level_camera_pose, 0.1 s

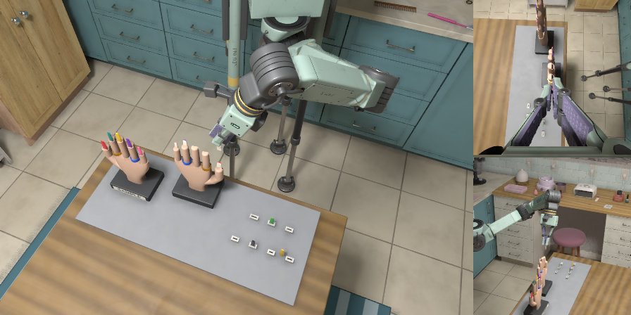R -31 651 504, -39 91 14, 33 0 94, 2. Camera 919, 1 82 57, 100 -1 0
R492663376461591514533500594002

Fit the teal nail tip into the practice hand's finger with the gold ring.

R490664377461591514533500594000
